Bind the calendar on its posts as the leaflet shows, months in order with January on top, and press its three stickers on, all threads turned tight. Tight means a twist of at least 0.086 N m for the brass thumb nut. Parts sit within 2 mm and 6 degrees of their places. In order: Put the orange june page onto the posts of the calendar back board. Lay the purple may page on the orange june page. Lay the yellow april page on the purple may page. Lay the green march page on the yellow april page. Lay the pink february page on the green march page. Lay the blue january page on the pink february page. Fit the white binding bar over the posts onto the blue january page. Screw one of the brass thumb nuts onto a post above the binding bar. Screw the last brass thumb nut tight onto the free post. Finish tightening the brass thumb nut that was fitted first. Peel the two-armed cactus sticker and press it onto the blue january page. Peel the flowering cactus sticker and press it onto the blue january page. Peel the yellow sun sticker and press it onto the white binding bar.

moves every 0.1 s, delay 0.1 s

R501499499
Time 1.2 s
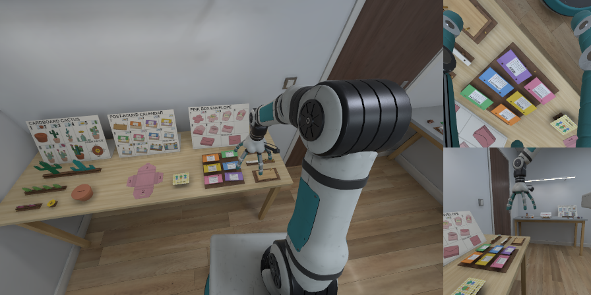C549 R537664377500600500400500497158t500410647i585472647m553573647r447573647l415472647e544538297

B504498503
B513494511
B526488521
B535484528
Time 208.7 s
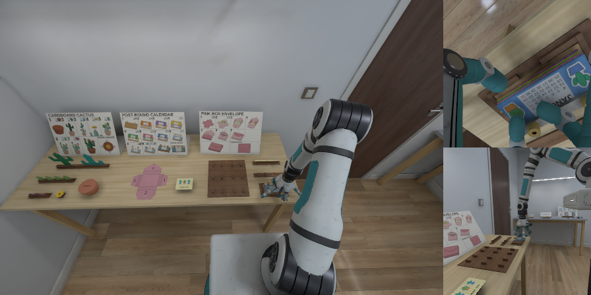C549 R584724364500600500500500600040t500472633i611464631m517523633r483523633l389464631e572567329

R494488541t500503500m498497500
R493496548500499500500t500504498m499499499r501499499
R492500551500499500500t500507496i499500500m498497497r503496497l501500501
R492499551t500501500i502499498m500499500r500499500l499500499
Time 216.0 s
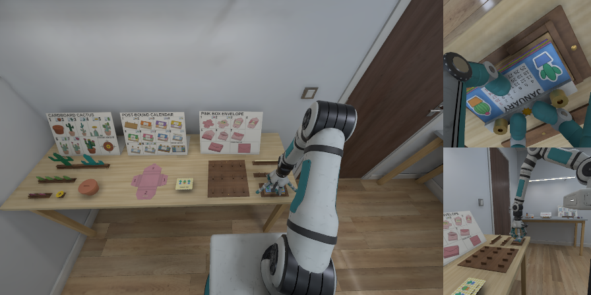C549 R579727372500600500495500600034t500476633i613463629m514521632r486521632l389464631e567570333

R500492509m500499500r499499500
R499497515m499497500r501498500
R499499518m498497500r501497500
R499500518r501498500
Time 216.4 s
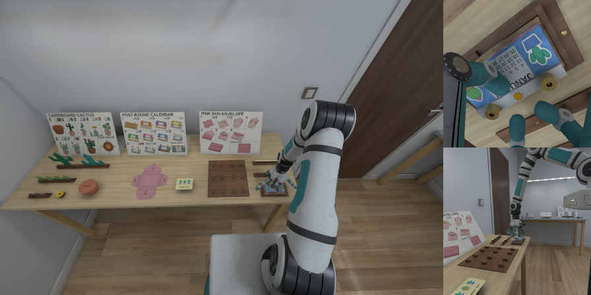C549 R579725377500600500495500600035t500475633i613463629m515521633r485521632l389464631e567570333

R500503513
R500506507
R500506503
R500504501
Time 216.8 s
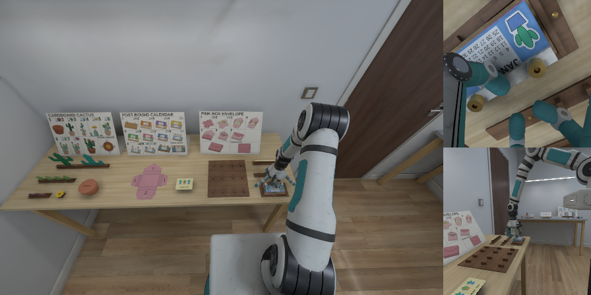C549 R578727382500600500495500600033t500475632i613463629m514520633r485520632l389464630e566573335

hold
hold
hold
R500492500t500494502m503503500r498503500
R500482498t500490502m505506500r496506500
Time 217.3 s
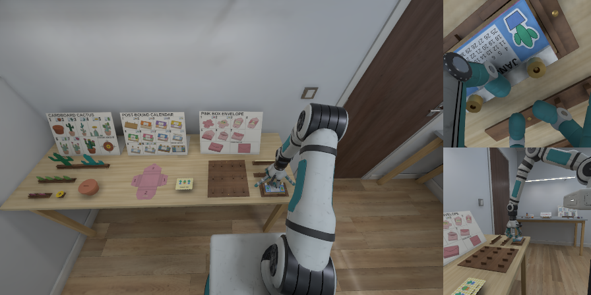C549 R578727382500600500495500600033t500476631i613463629m514520633r486520632l389464630e566574336

R499471491501501500500t500488505m506509504r494509504
R498466483500502500500t500490508m507510509r493510509
R496472473500502500500t500492510m507510512r493510512
R494482466t500492509m506508509r494507509
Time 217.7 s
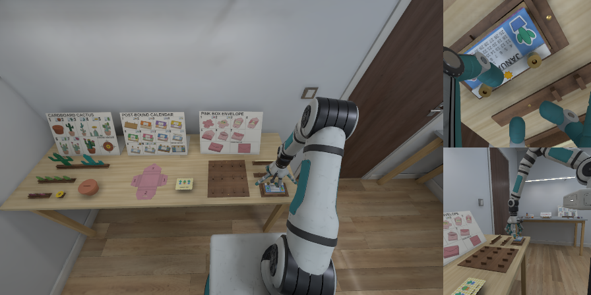C549 R578716379500600500496500600054t500464637i613463629m520528637r480528636l388464630e565565330

R495489468500501501500t500491506m507509506r493509506
R496492476t500490503m507509503r493509503
R498496486499501500500t500489500m507510501r493510501
Rt500491500r495508500
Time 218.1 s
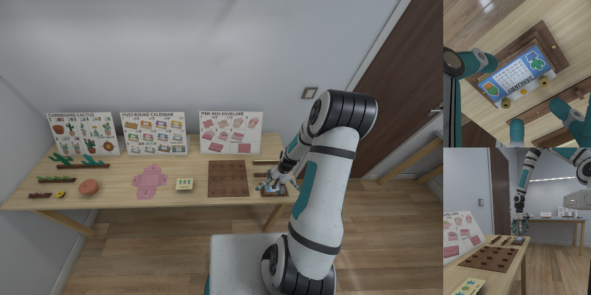C549 R576711367500600501498499600079t500453646i613463629m528539646r472539646l388464630e564557323

Rt500493500
hold
Rm501501500
hold
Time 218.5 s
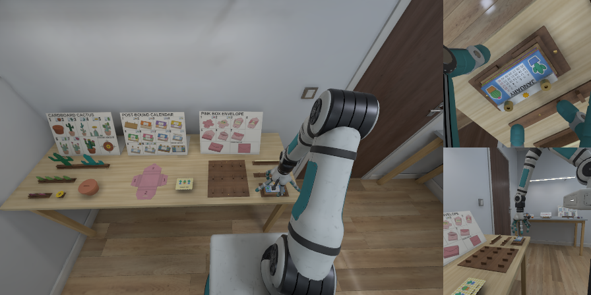C549 R576711365500600500499500600097t500444646i613463629m533546646r467546646l388464630e563556322

hold
hold
hold
hold
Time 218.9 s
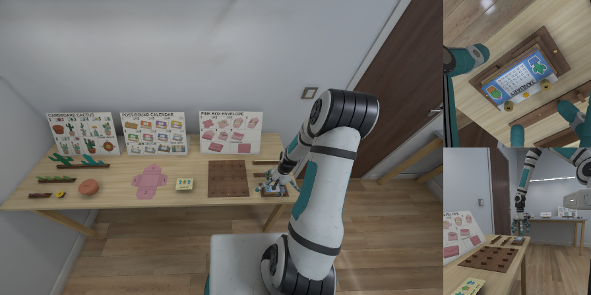C549 R576711365500600500499500600098t500443646i613463629m533546647r467546646l388464630e563556322

hold
hold
hold
hold
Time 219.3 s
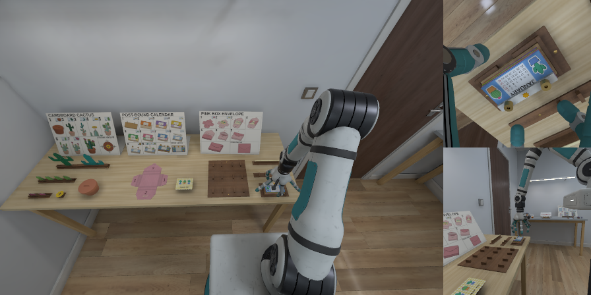C549 R576711365500600500499500600098t500443646i613463629m533546647r467546646l388464630e563556322

done
